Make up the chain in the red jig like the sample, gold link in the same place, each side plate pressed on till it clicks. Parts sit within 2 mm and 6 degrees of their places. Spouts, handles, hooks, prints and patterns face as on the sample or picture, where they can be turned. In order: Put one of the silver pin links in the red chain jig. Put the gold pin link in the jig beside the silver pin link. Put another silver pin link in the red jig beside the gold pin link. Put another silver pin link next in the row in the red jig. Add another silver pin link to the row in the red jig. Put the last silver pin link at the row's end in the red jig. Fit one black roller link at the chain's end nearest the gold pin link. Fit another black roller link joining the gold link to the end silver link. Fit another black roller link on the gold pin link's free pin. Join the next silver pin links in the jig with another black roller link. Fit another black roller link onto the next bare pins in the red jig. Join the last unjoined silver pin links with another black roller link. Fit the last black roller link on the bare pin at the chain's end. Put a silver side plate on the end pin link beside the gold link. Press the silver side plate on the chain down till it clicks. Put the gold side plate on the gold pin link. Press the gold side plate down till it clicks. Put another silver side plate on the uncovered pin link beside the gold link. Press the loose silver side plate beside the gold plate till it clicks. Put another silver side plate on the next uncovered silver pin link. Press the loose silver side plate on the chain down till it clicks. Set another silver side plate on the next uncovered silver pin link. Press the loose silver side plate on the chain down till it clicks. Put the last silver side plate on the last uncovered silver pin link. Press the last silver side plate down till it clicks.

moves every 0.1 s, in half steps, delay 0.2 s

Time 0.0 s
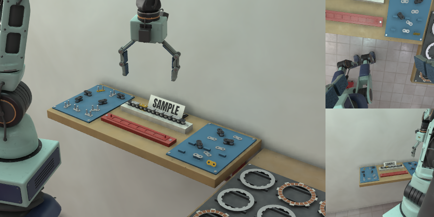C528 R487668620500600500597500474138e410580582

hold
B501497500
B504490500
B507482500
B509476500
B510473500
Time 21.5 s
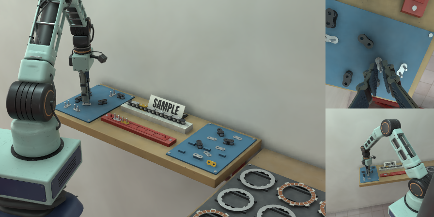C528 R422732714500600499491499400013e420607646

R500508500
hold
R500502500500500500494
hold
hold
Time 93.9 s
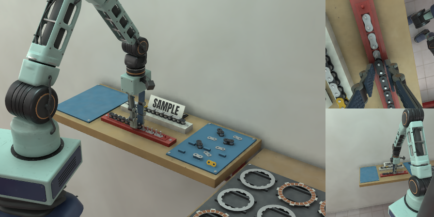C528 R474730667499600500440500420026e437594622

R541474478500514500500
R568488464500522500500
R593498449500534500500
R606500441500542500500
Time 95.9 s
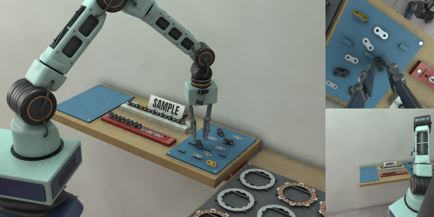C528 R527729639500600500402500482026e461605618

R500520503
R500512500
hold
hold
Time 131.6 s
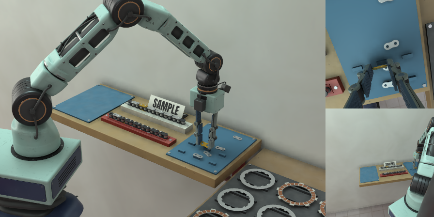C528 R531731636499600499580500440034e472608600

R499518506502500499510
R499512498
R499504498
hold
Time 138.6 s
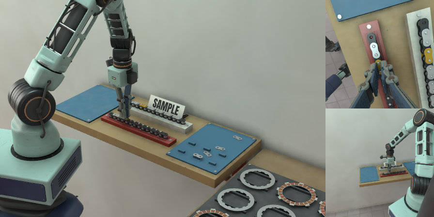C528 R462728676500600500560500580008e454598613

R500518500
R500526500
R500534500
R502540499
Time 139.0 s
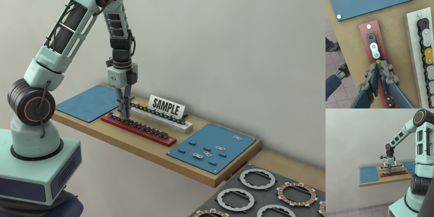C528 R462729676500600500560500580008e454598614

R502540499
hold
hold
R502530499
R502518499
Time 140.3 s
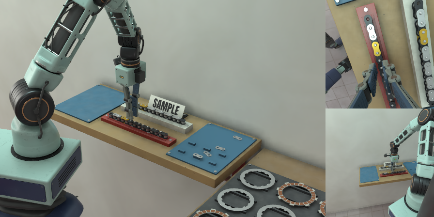C528 R472724668500600500560500580020e454595605

R592500417
R595500414499502498500
R594500415499504498500e526512449
R592502417
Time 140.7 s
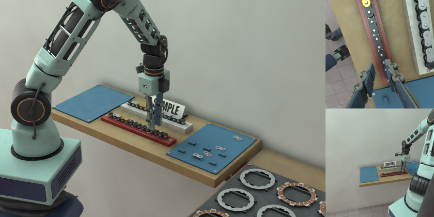C528 R492724650499600500562500579025e459595594

R591502418500502497500
R587502420
R571504436
R552510453
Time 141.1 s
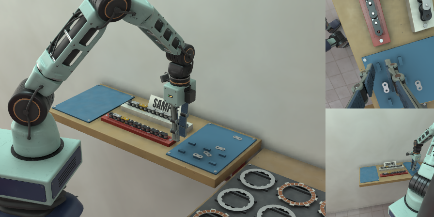C528 R513724632500600501563500578025e465599583

R530516474
R513518490
R503510498
hold
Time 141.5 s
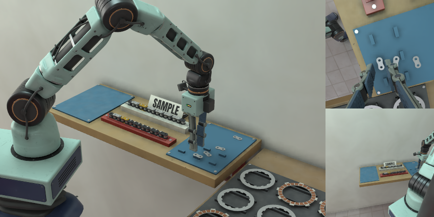C528 R525726621500600501563499577025e470603578

hold
hold
R501508502
R501516502500502500500
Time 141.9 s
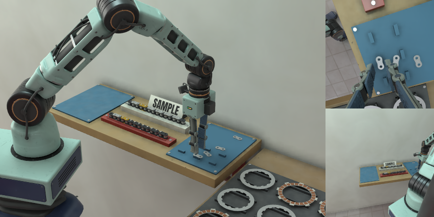C528 R525727621501600501563499577025e470603578

R501522502
R500524500
R498520501
R500514500
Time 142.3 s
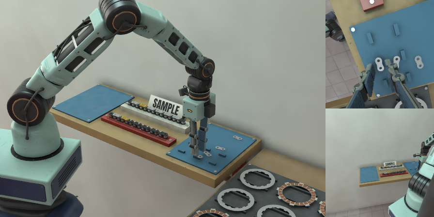C528 R525731621501600501564499577025e472605579

hold
hold
R500500500500500500489
hold
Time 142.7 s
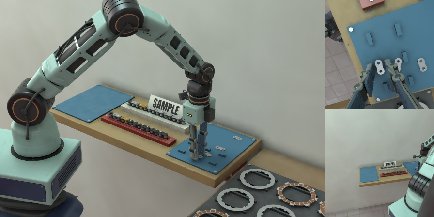C528 R525733621501600501564499577025e473606579

hold
hold
R500500500500500500497
hold
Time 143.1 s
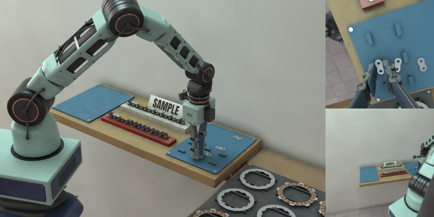C528 R525733621501600501564499577016e473606579

hold
R498490501
R497480502
R487466513
R471462525
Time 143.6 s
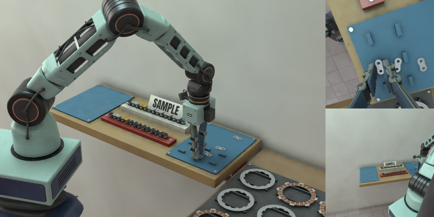C528 R525732621501600501564499577016e472605579

R450468547
R432482562498498501500
R420492573e473480534
R414498578500498500500e477484536
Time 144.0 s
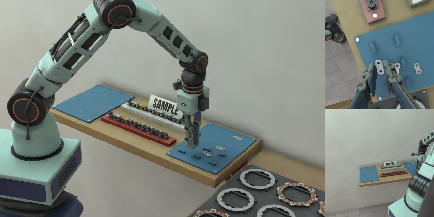C528 R519726627501600501564499577016e467600581

R414500578
R414500578501498502500
R412500582501496502500
R414500578
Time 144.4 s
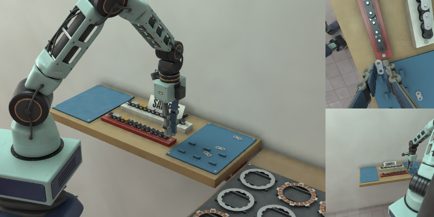C528 R501725643502600500563499578016e462596590

R416500577501498502500
R419500575501498502500
R433504561
R452506543
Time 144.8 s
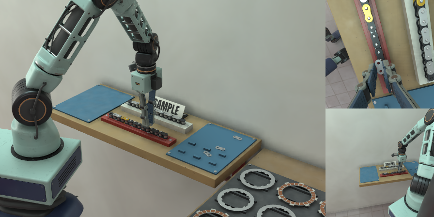C528 R482725660501600500561499579016e456595600

R474510526
R489514512
hold
hold
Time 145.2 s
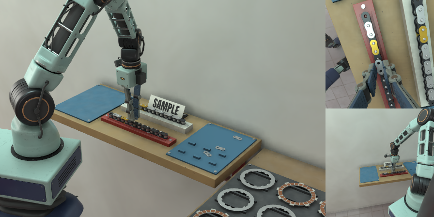C528 R471726670501600500561499579016e454596608

hold
R500500500
hold
R500502500
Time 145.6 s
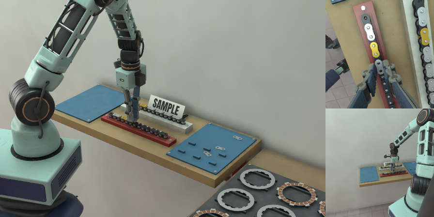C528 R470727670501600500561499579016e455596608

R500504500
R500506500
R500506500
R500506500
R500506500500500500510
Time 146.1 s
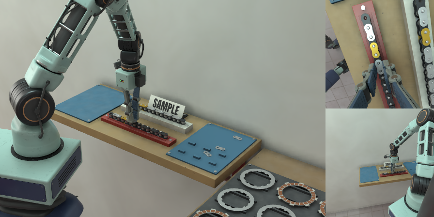C528 R470728670501600500561499579016e455597609

R500504500500500500505
hold
hold
hold
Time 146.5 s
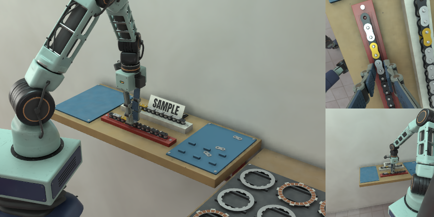C528 R470729670501600500561499579021e455597609

R500496500
R500492500500500500488
R500492500
hold
hold
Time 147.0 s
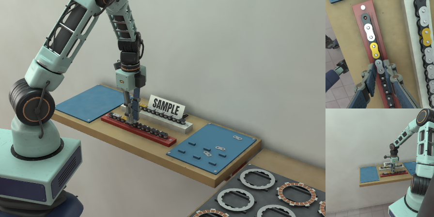C528 R470728670501600500561499579015e455597609

R500502500
R500506500
R500510500
R500516500
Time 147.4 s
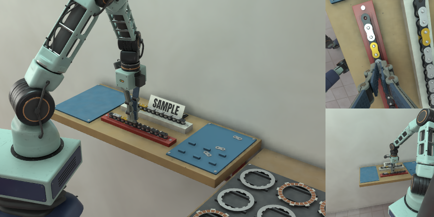C528 R470728670501600500561499579008e455597609

R500524500
R500532500
R499538498
hold
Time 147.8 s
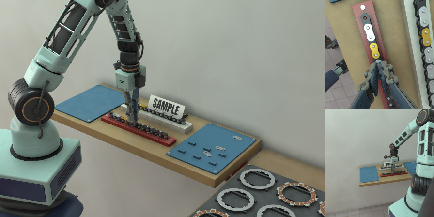C528 R470729670501600501561499580008e455597609

hold
R500528500
R502516499
R503496498
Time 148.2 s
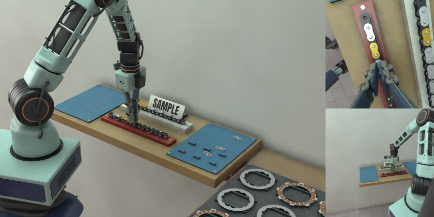C528 R470729670501600501561499580008e456597609

R509476495
R529470485500498500500
R553478473500498500517
R581494461500496500500e531508465
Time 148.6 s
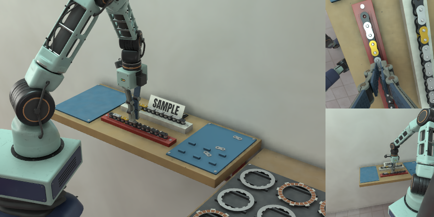C528 R472726669501600500561499580008e455596608

R602500452500496500500e540516460
R609502447500496500500e541520462
R613500446500494500500e543524464
R615500445499494498500e543528464
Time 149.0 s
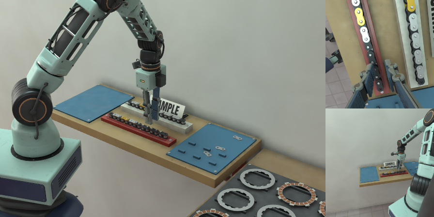C528 R490724661500600500558500581025e460597600

R612502444499494498500e542532466
R610502446500492500500
R611500447500494500500
R611500447499496498500
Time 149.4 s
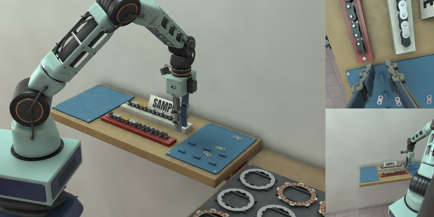C528 R515724649500600500554500584025e470604592

R604502451499496498500
R583506460500496497500
R563510470
R534514485
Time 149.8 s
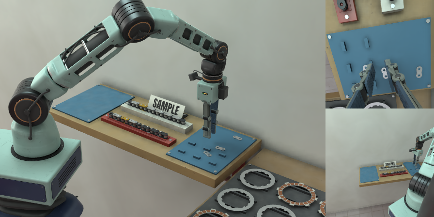C528 R540724637499600500551500586025e481615586

R512516496499500498500
R502512499
R500504500
hold
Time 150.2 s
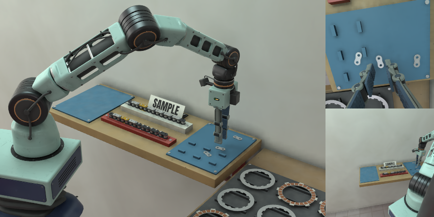C528 R545727636500600500550500586025e483618586

hold
R500510500
R501522502
R501532502
R501534502
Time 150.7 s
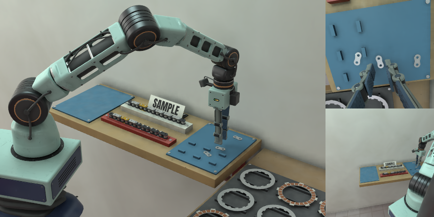C528 R545728635500600500551500586025e483619587

R498530501
R498520501
hold
R500508500500500500490
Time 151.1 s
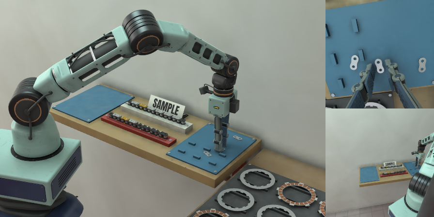C528 R545735636500600500551500586025e485622588

hold
hold
R500506500500500500497
hold
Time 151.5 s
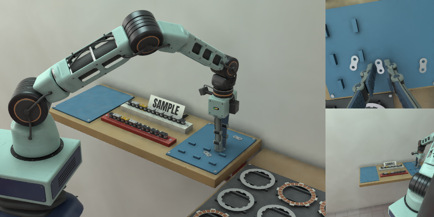C528 R545735635500600500551500586016e485622588

R500506500500500500497
hold
hold
R501498502
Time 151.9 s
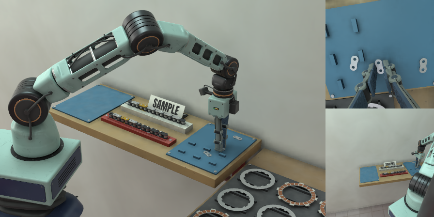C528 R545735636500600500551500586016e485622588

R497486502
R488464507
R472450512500502500500
R446454525
R421468535500504500500e463450504
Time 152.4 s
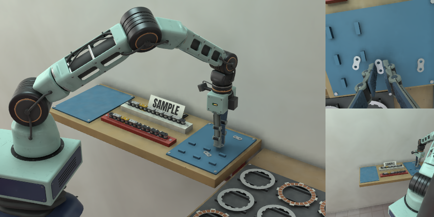C528 R543730637500600500551500586016e484620587

R404482543500504500500
R398494545501504502500
R393500549501506502500
R391500549500508503500
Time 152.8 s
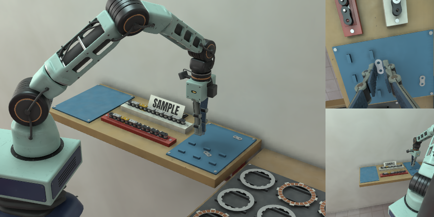C528 R525724644501600500553500585016e476609589

R391498549498508501500
R395500548500506500500
R392500547501504502500
R398500545500504503500
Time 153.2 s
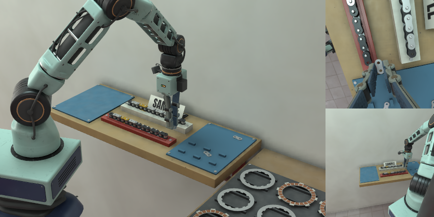C528 R502724654501600500558500582016e466601595

R416502539500504503500
R438506529e488496517
R464510516
R485514507
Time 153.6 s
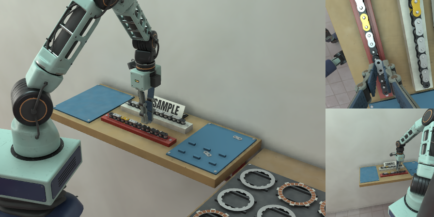C528 R481725663501600500560500580016e458596602

R494510502
hold
hold
hold
